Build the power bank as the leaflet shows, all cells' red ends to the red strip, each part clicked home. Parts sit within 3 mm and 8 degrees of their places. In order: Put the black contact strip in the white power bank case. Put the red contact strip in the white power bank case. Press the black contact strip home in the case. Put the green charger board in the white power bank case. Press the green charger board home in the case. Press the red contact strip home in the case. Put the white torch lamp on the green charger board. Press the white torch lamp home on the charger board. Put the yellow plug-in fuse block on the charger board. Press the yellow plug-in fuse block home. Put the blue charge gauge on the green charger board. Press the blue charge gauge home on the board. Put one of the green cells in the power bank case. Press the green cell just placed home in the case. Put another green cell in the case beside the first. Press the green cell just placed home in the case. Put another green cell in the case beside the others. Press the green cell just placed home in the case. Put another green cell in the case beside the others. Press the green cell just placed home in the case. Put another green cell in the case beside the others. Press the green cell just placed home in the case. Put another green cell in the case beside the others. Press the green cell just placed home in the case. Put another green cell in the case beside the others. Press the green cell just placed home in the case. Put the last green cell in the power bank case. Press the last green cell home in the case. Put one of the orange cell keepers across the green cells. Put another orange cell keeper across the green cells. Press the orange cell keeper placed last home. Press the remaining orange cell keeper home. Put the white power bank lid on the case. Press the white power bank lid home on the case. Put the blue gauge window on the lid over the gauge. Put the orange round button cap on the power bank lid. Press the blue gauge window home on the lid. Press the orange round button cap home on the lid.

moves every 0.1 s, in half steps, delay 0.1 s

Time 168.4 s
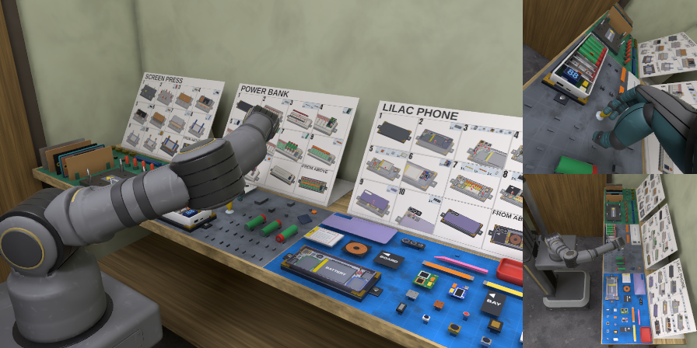C522 R484605477502600498437503577031t512518604i518561605m504561605e480554385

R556556470503460503500
R530552485499478502500e507540520
Re503524512
hold
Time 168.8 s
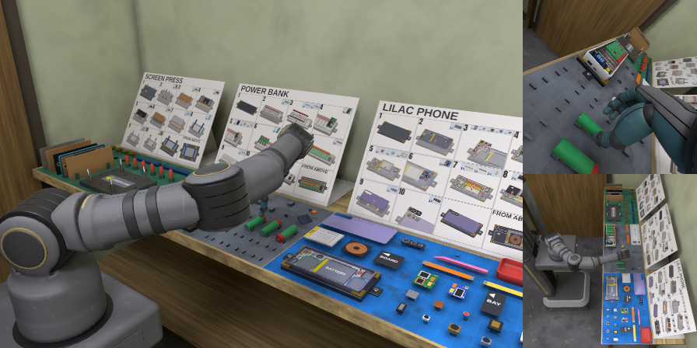C522 R493613472500600500421499561031t512518604i518561605m504561605e483565387

hold
R500500500501500498500
hold
hold
R500518500
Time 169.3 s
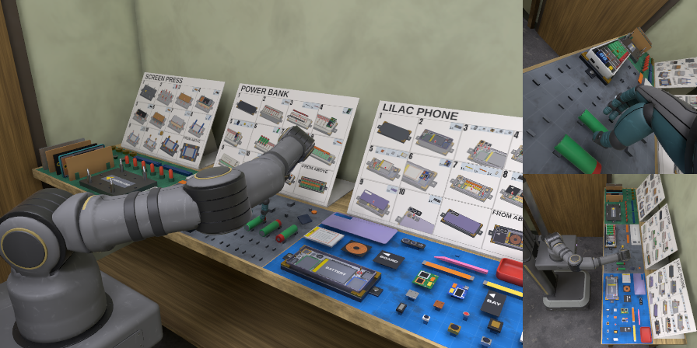C522 R493614472500600500421500561031t512518604i518561605m504561605e483566388

R500532500
R500532500
hold
hold
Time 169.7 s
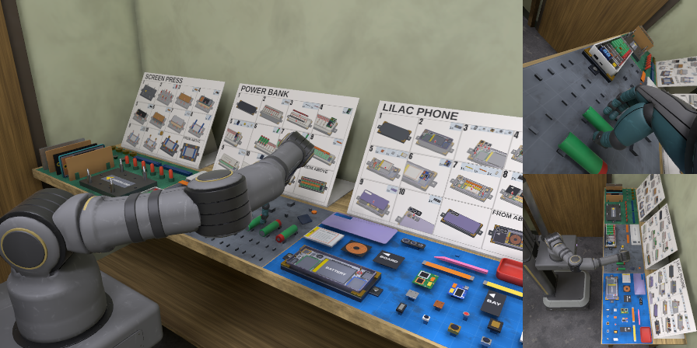C522 R493618472500600500421500561031t512518604i518561605m504561605e483567388

hold
hold
Rt500505500i500494500m500495500
hold
Rt500505500i500494500m500495500
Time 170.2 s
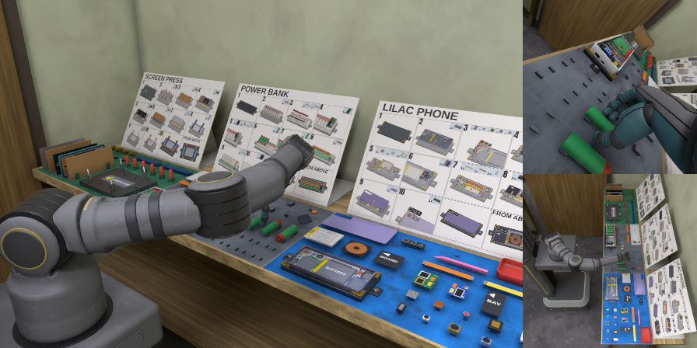C522 R493619472500600500421500561026t513520604i518558606m504559605e483568388

Rt500504500i500494500m500495500
Rt500504500i500494500m500495500
Rt500504500m500495500
Rt500502500i500499499m500495500
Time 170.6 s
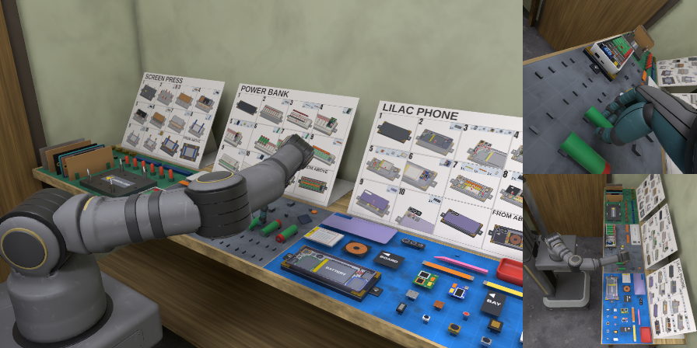C522 R493619472500600500421500561016t513525605i518553606m504553605e483568388

Rt500503499i500495498m500500499
R503500499t501507498i499493498m500499499
hold
R503494499
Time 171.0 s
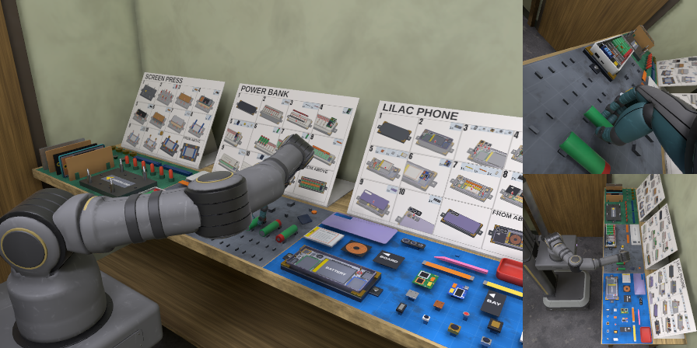C522 R493619472500600500421500561014t513526604i518552606m504553605e483568388

R501486498i500493498
R501472498t500505499m500498499
R500458500
R499456502
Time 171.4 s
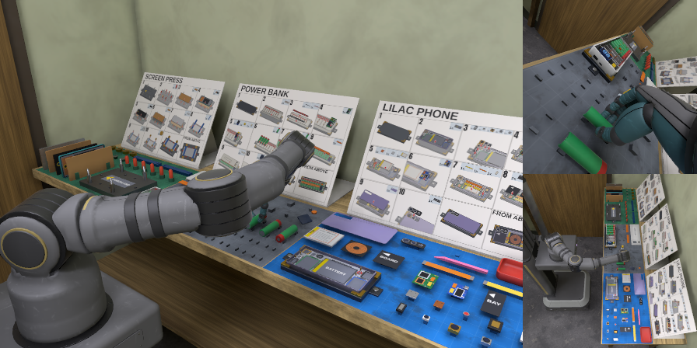C522 R494616472500600500421500561014t512525604i518551606m504553605e483567388

hold
R500486500
Rt501507498i499495499
hold
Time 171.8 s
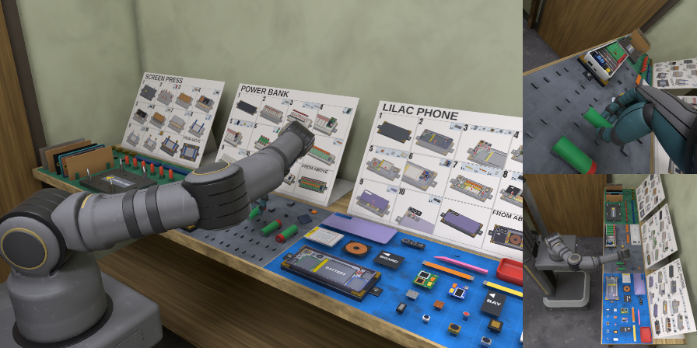C522 R493611472500600500421500561014t512525605i518551606m504552605e483564388

R500498500
hold
hold
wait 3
R477476508
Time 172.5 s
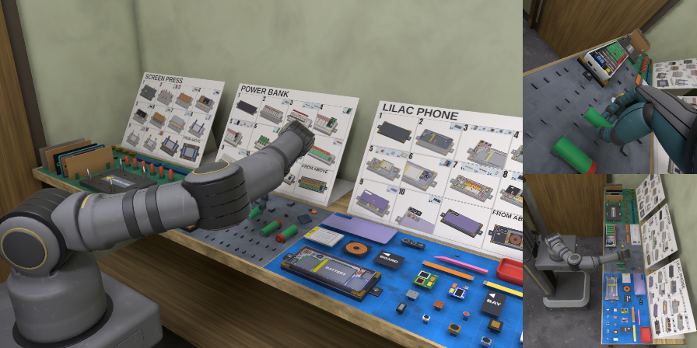C522 R493611472500600500421500561014t512525604i517551606m504552605e482564388

R452456516500502500500e497480497
R414456529
R384472538500504500500
R365488543
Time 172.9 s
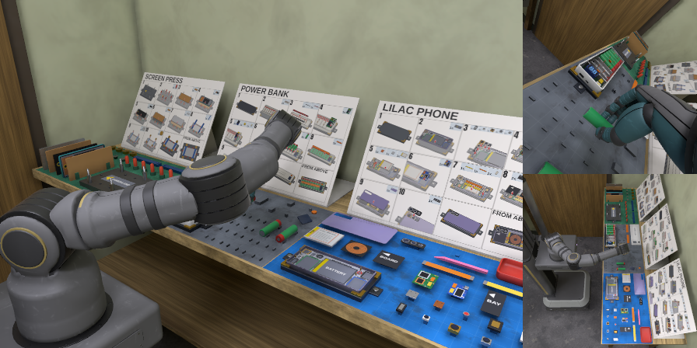C522 R484606475500600500421500561014t512525604i517551606m504552605e482561387

R357496546502504501500e493476517
R357502546502504501500e491478527
R361508545502504501500e490480535
R376514541
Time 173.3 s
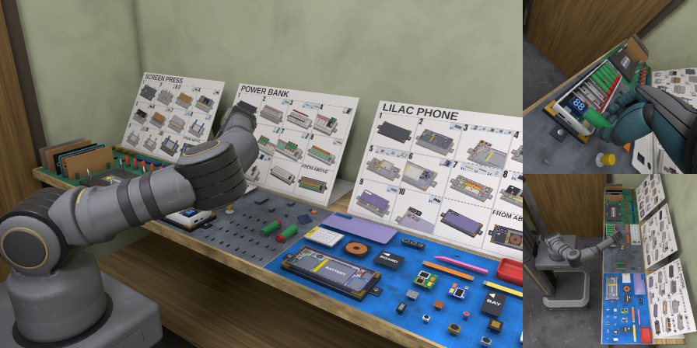C522 R461605483501600500423500563014t512525604i517551606m504552605e481557389

R395518533502502501500
R423522524
R447522517
R472522510500502500500
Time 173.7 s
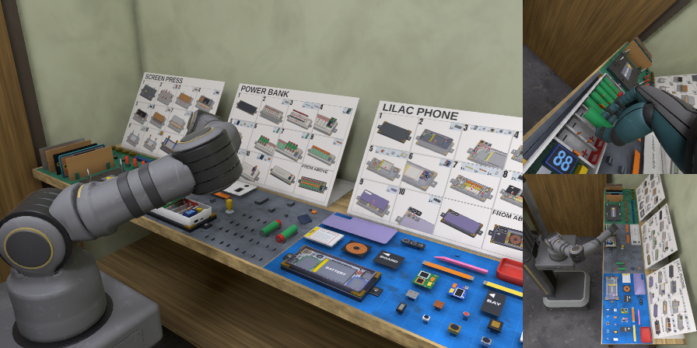C522 R444608488501600501423500564014t512525604i517551606m504552605e479553396

R488522503
R496516500
hold
hold
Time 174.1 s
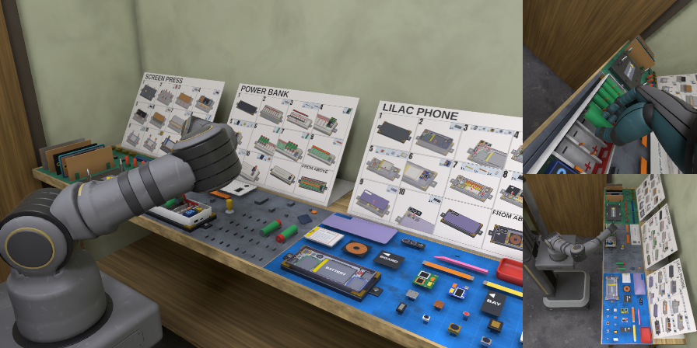C522 R441612489501600501424500565014t512525604i517551606m504552605e478553398

hold
Rt502505499i500496499m500499500
R502498501t501502500i500499500m500499500
R502496501t500499500i500501500m500501500
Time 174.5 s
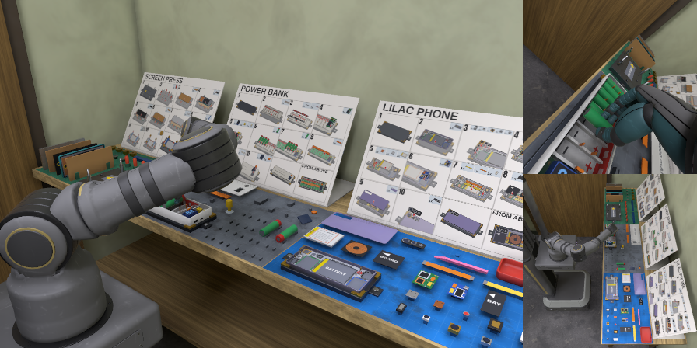C522 R441612489501600501424500565014t512525604i517551606m504552605e478554398

R502494501500504500500t500499500i500501500m500502500
R504488506496528498500t500498500i500502500m500503500
R505484513492558494500t500497500i500503500m500503500
R508486523486590492500t500492500i500510499m500508500e437388510
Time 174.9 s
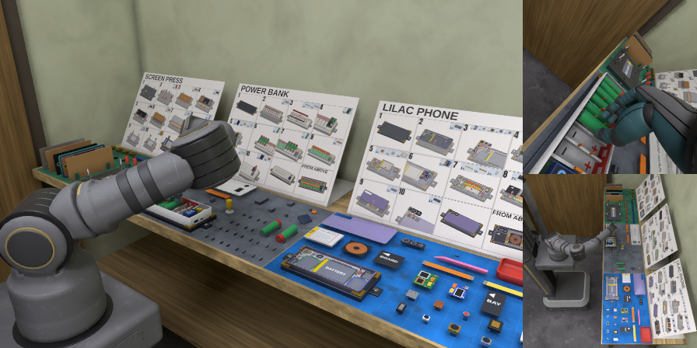C522 R441611490501600499429501571018t512523605i517553606m504555605e478552398

R508492527484608491500t500490500i500513499m500511500e406370527
R509498530483618495500i500510499e384378544
R512498529482620497500t501496500e377402554
R513502525487602499500
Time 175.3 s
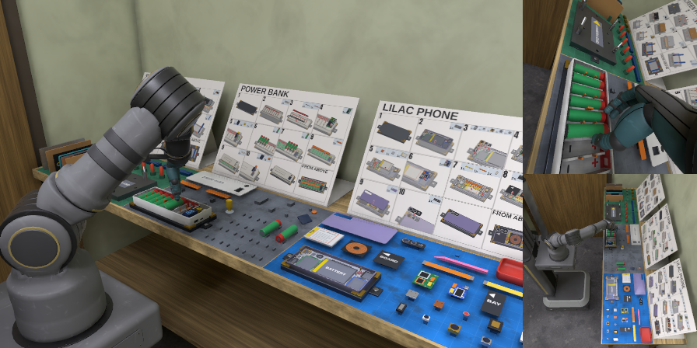C522 R443610493502599487483513598039t512514605i517565605m504565605e464533402

R511508520491578501500
R509518510496546500500
R505520504
R502522501
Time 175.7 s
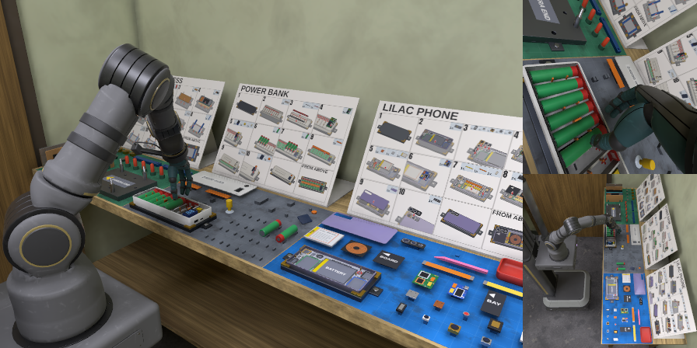C522 R444612496495598482525519595040t513513605i517566605m504566605e451525409

R500524500
R501528498
R499530497
hold
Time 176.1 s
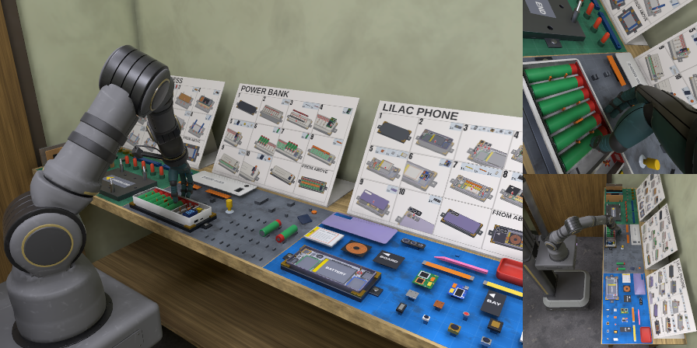C522 R444614497495598482527519595043t512511604i517566605m504566605e450526411

Rt502503500
Rt503504500
hold
Rt503505501
Rt504505501
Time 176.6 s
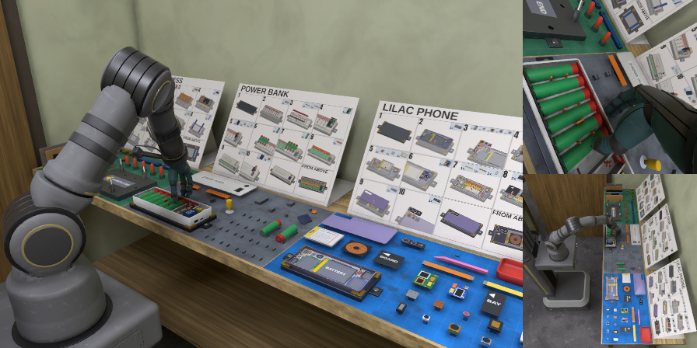C522 R444614497495598481526520594043t511511604i517566605m504566605e451526412

R502510496t502506501i500495500m500495500
R502488494
R505464493503498499500
R512440492504492500500t501505500
R537438479504478500500t501510498i500493499m500496499e523488447
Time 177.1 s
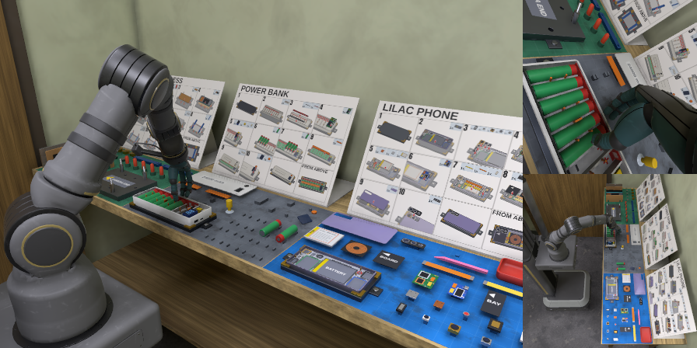C522 R444611496495598481526520595033t512515605i517561605m504561605e450525411

R574456460507456499500t500502500i500500501m499500500e560510425
R607478441511438500500t500499500i500502500m500501500e594540405
R626490429513426501500m500502501e613572393
R633494426514422502500i500501500e614600394
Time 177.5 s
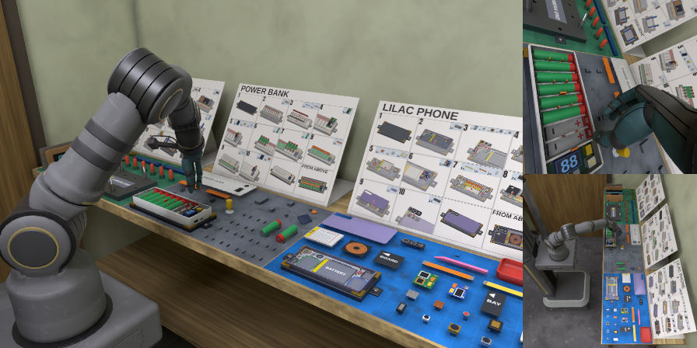C522 R457605490500599484501516599029t513519604i517560605m503561605e458526400

R638496426514420504500e601618406
R638498426514420504500e582624430
R639502424513420505500e561620459
R633510428510422507500e543606490
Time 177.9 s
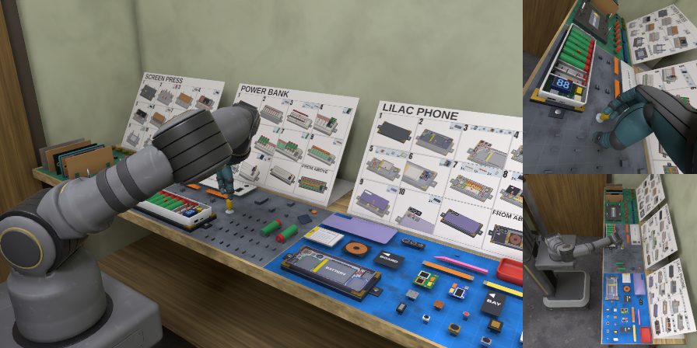C522 R479604478503600493457507590031t512517604i517561605m504561605e476544383

R625524431508426506500e531588520
R600542444506440507500e521574533
R568558464503458503500
R536556481501476503500
